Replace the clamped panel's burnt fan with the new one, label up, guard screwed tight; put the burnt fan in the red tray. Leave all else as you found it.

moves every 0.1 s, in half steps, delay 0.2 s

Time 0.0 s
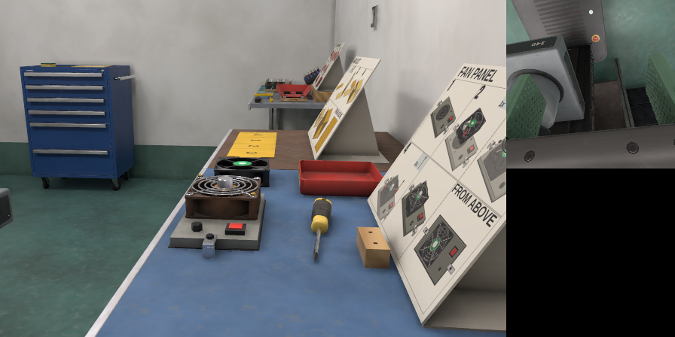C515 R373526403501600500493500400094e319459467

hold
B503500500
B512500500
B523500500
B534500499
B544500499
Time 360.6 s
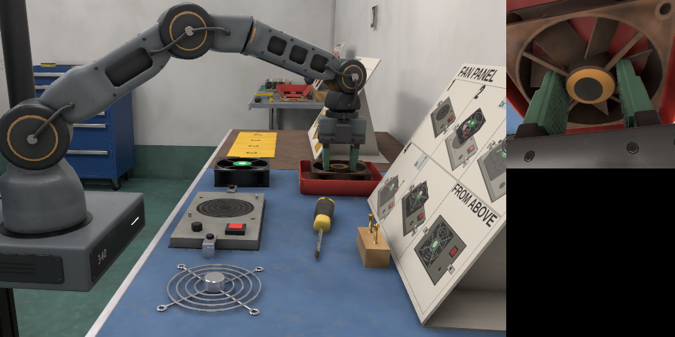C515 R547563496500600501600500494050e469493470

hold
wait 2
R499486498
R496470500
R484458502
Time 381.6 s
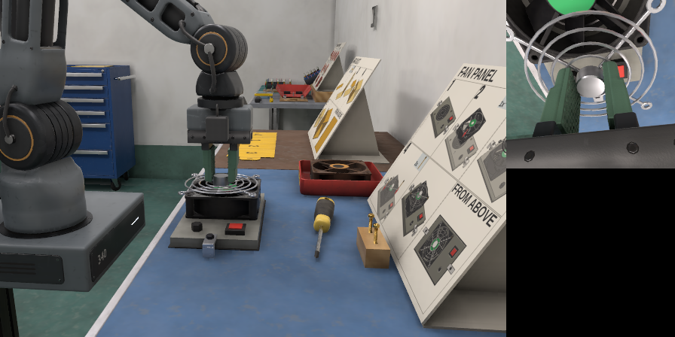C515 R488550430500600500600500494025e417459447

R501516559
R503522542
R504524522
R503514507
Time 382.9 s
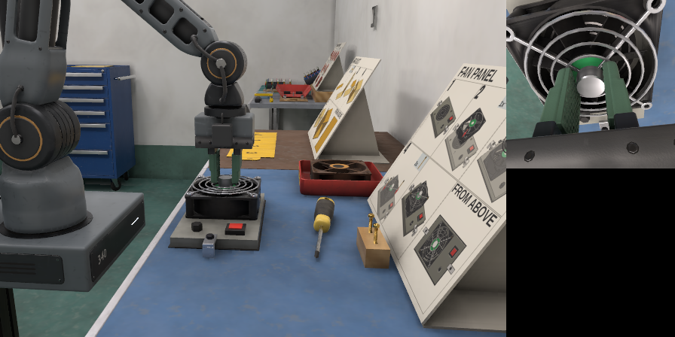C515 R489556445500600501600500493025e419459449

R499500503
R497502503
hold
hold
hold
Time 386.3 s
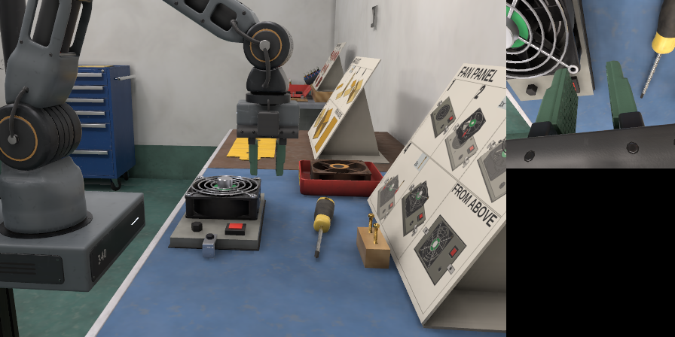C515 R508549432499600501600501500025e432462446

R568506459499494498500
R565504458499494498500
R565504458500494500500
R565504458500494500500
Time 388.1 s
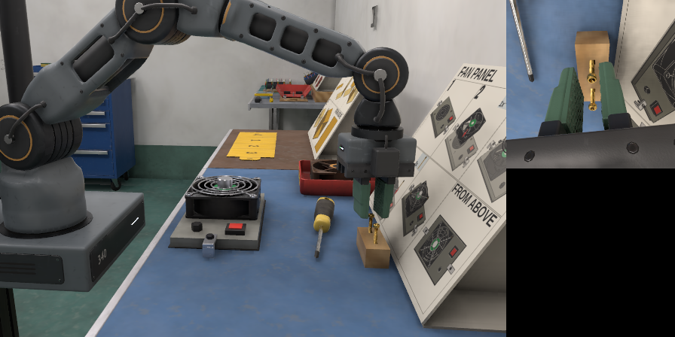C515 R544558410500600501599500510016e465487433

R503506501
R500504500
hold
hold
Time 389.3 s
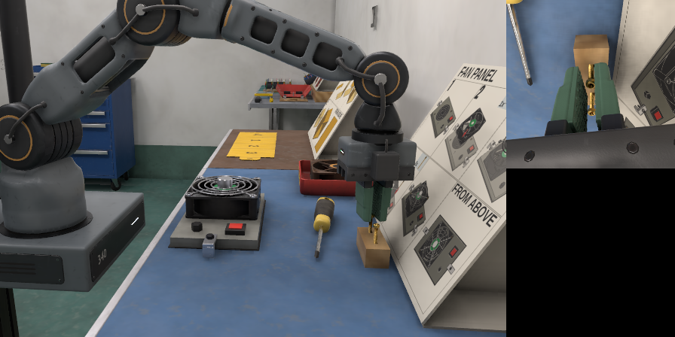C515 R544559410500600501599500510009e465487433

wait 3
R500498500
R500494500
R500490500
R501488502
R501488502
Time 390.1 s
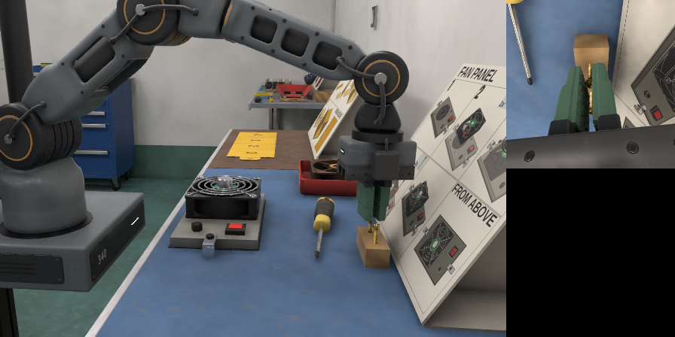C515 R544559410500600501599500510008e465487433

R500488500
R500488500
R500488500
R500488500
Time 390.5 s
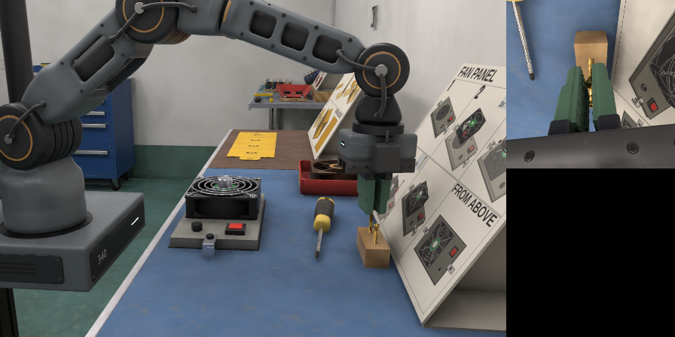C515 R544556410500600500599500510008e465487433

R498490501
R498490501
R500490500
R500490500
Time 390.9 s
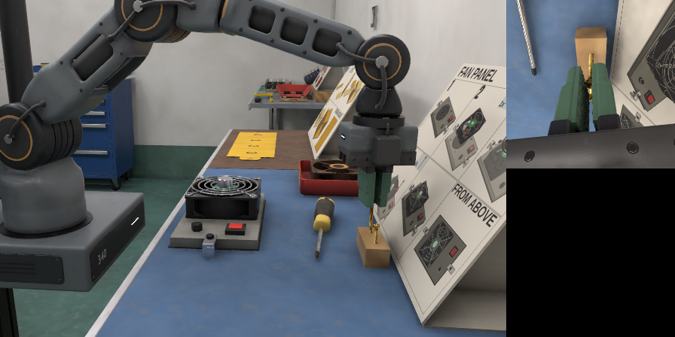C515 R544554410500600501599500510008e464486433

hold
hold
hold
R494488502
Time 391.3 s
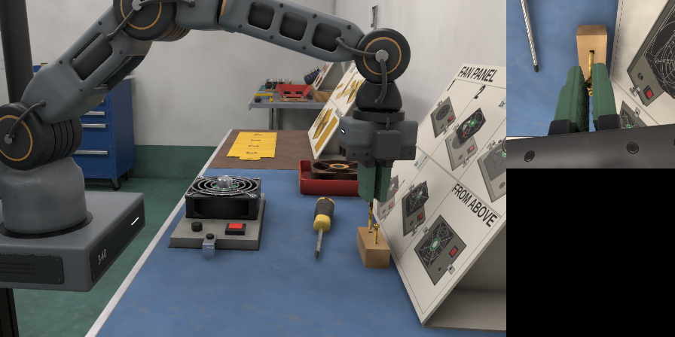C515 R544552411499600501599500510008e464486433

R488474507
R475466518500498500500
R466468528500496500500
R458474535500494500500
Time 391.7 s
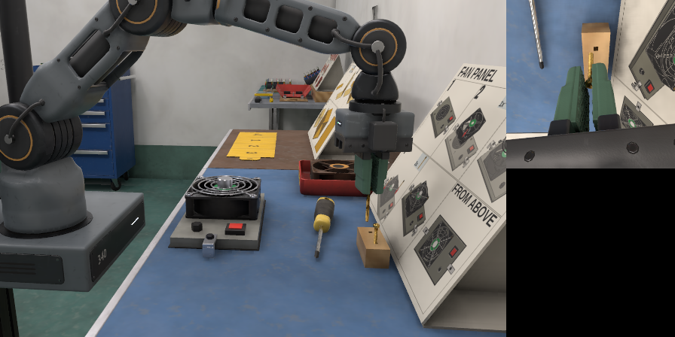C515 R542549412500600501599500510008e463484434

R455484539501492502500
R453490539501490502500
R451490540500490500500
R449490541500492500500
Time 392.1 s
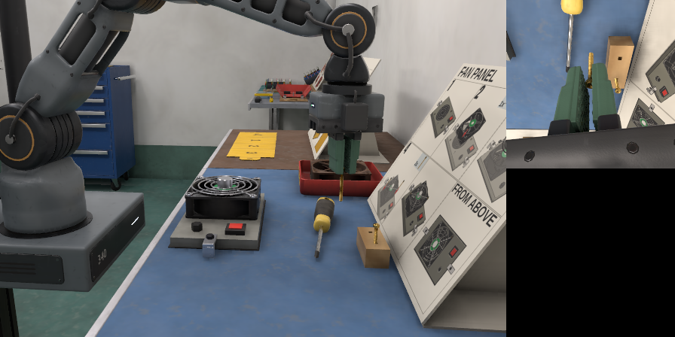C515 R533544419500600500599500515008e454475438

R451490540501492502500
R452490542501490502500
R450490543500490500500
R449490539500492500500
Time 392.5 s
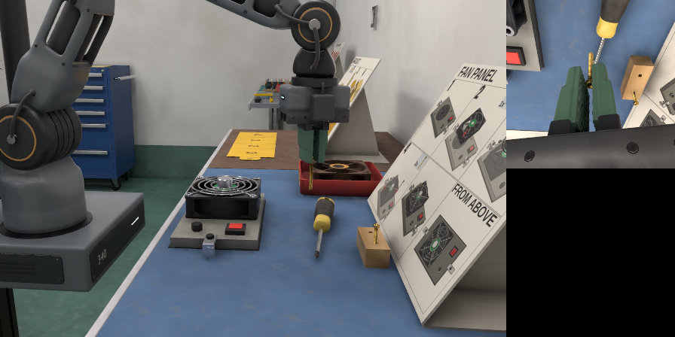C515 R522542428499600500598500522008e444468442

R450492536501492502500
R450494536501490502500
R447496535500490500500
R447496535500490500500
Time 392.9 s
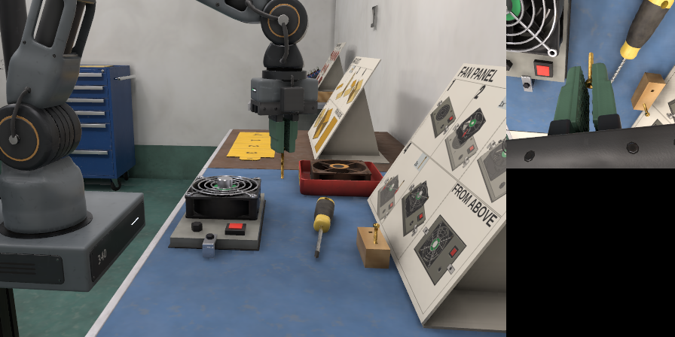C515 R511540437499600500596500529008e433463446

R446496538501490502500
R446498538501490502500
R448500537500490500500
R446500538500490500500
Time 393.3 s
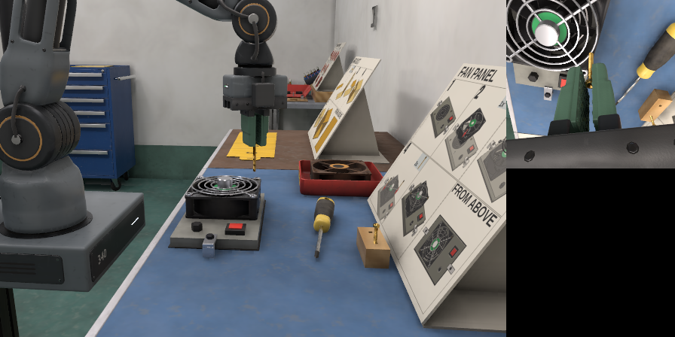C515 R500539445499600500593501536008e422459449

R448502537501490502500
R450502536503490501500
R450504536503490501500
R449512528500494500500
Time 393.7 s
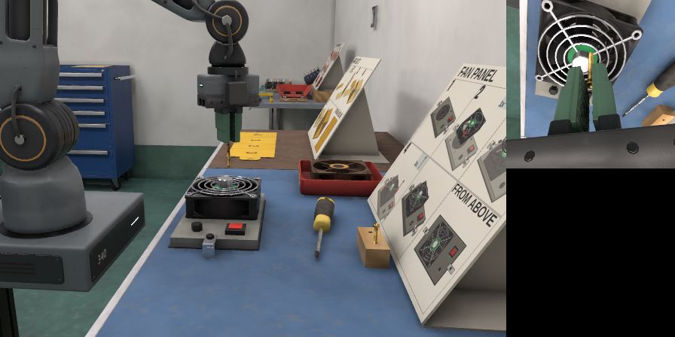C515 R488540453499600500590501543008e411458450

R451524519500496500500
R464526512
R479522508
R491514504
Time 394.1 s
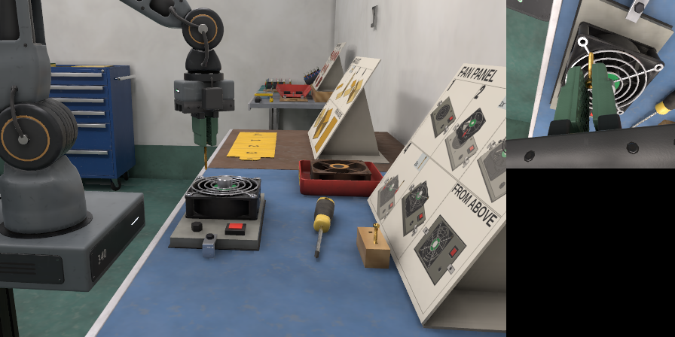C515 R478543458500600500588500547008e402458449

hold
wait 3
R500502500
hold
R500502500
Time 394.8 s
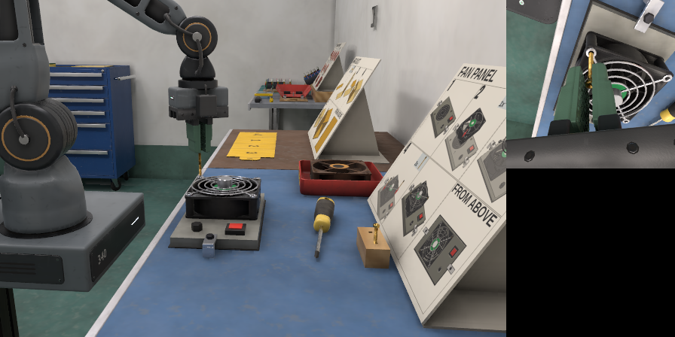C515 R476546459499600501588500547008e401458449

R499502498
hold
R502502499
R502502499
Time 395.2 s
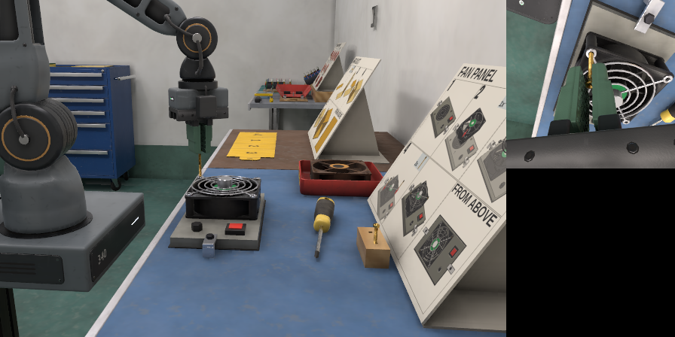C515 R476546459499600501588500547008e401458449

R500502500
hold
R500502500
hold
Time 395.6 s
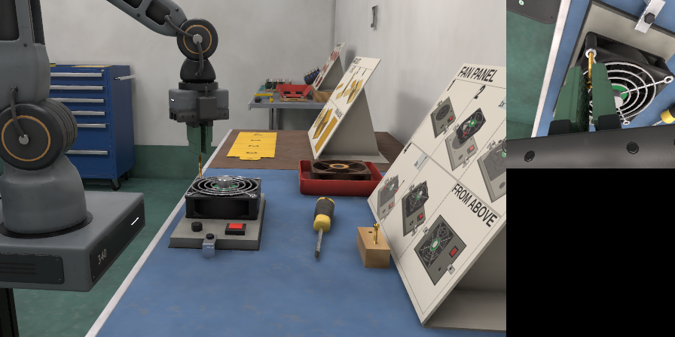C515 R476546459499600501588500547008e401458449

R501502502
R501504502
hold
R500502500
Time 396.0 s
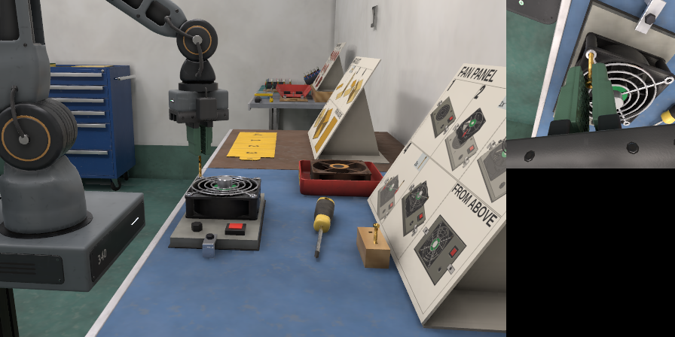C515 R476547459499600501588500547008e402458449

R498502501
hold
hold
hold
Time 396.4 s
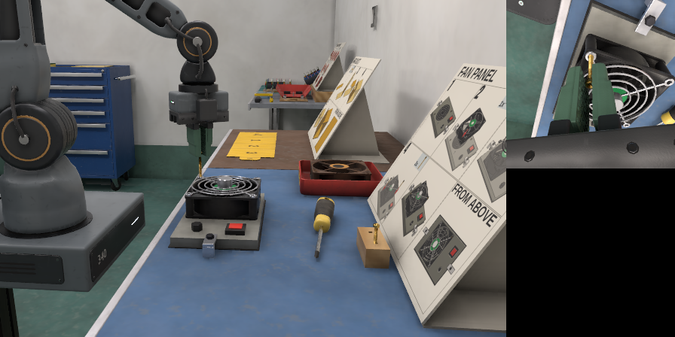C515 R476548459499600501588500547008e402458449

hold
R499502498
R499506498
R502508499
R502508499
R500508500
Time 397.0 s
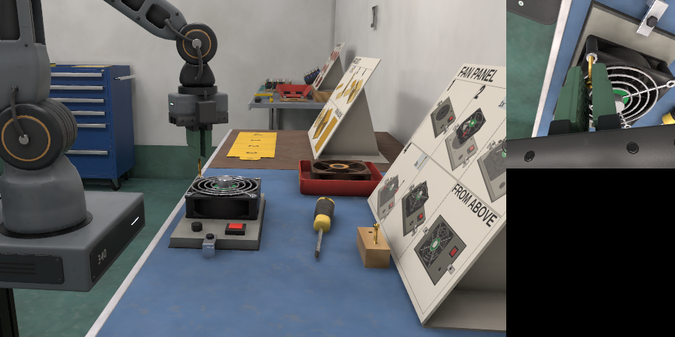C515 R476548459499600501588500547008e402458449

R500508500
R500508500
R499508498
R499510498
